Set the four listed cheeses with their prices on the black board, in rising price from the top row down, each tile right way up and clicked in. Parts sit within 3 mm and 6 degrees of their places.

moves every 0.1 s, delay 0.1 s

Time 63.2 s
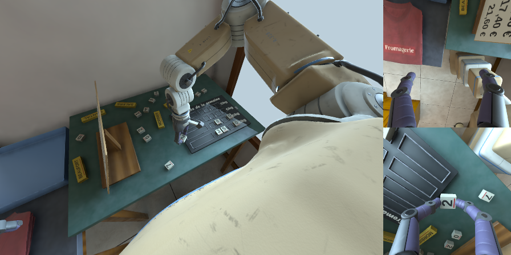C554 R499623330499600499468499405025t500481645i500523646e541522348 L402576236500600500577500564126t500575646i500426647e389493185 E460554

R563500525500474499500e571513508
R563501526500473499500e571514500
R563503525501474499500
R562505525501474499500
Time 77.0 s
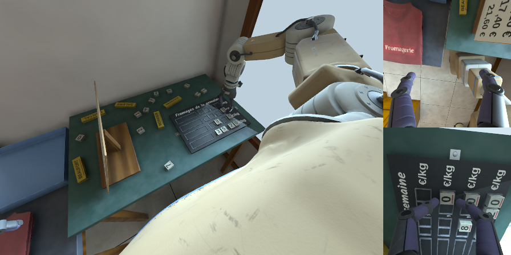C554 R549630381500600499552499414035t500475645i500526646e579535346 L402576236500600500577500564126t500575646i500426647e388493185 E460554

R481468479500486500500i500502500
R476464473500482500500t500497501
R471461470500479500500i500501501e493479500
R469458467499478499500e486472501
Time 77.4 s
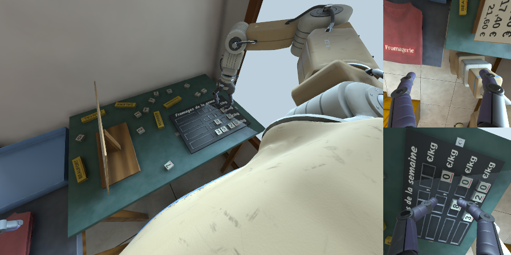C554 R540616372500600501570500429039t500472646i500528646e582530344 L402576236500600500577500564126t500575646i500426647e388493185 E460554

R469457466499477499500e481468500
R469457466499477500500e480464497
R469457466499477500500e477463495
R469458466499477500500e474461492
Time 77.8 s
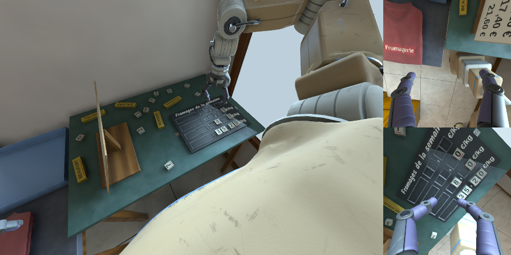C554 R526598358500600501590500457040t500471646i500528647e576516344 L402576236500600499577500564126t500575646i500426647e388493185 E460554

R471461468499478499500e474462489
R473463471499480500500e476469489
R478469476498483500500e481475489
R483475480498487500500e483477487
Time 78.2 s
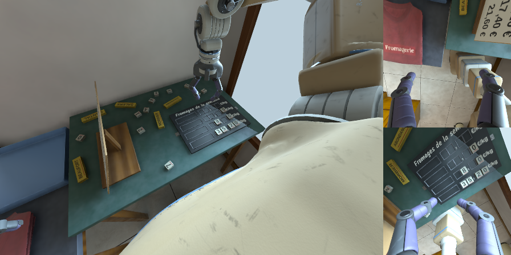C554 R513581345501600501600499490040t500471646i500528647e565498338 L402576236500600500577500564126t500575646i500426647e388493185 E460554

R489485487499492500500e489485491
R495491493499496500500
R498496497500498500500
hold
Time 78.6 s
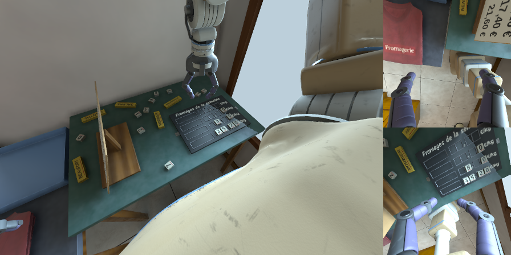C554 R509576342501600501600499498040t500471646i500528647e562493336 L402576236500600500577500564126t500575646i500426647e388493185 E460554

R501499499
hold
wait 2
R502499500
R502500500
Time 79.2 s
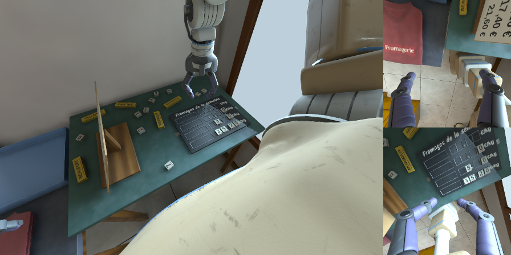C554 R509576342501600501600499498040t500471646i500528647e562493336 L402576236500600500577500564126t500575646i500426647e388493185 E460554

hold
hold
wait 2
L498498498500498500500
L494497497501494501500
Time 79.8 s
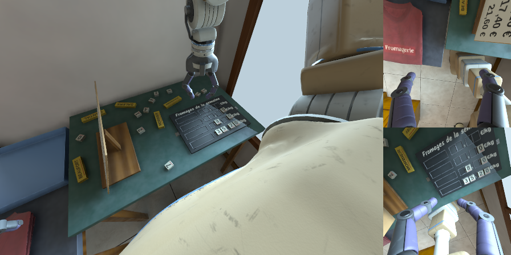C554 R510576342501600500600499498040t500471646i500528647e562493336 L402576236500600500577500564126t500575646i500426647e388493185 E460554

L490496495502489502500e502498492
L486495493502485502500e504497489
L482493491503481502500e504497486
L477492489503476502500e504498482
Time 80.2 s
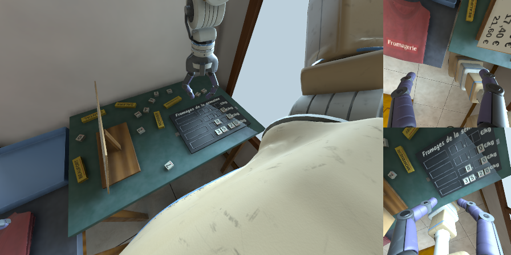C554 R510576342501600500600499498040t500471646i500528647e562493336 L397575235498600502566500575126t500575646i500426647e389492181 E460554

L474491486504472502500e505499479
L473492483505468501500e506501476
L471492480506465501500e507502474
L470493477507462500500e507505471
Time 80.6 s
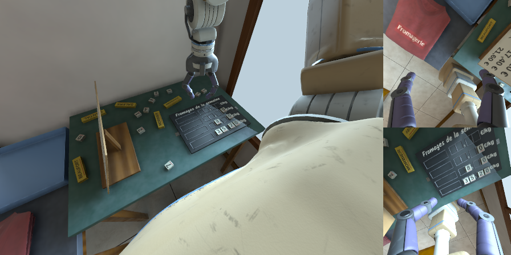C554 R510576342501600500600499498040t500471646i500528647e562493336 L386572229495600507530495595126t500575646i500426647e391492171 E460554

L471495474508460498500e507508470
L472499472509457496500e507511469
L475503471509457495500e506515471
L478507471509456493500e505519472
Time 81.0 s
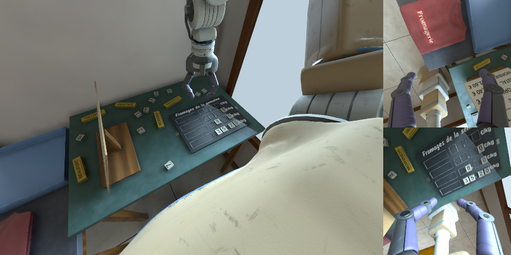C554 R510576342501600500600499498040t500471646i500528647e562493336 L373571219493599515469483594126t500575646i500426647e394497157 E460554

L481512472509455490500e504522475
L485518475509455488500e502526477
L489523480509457486500e500529481
L493527485508458484500e498531486
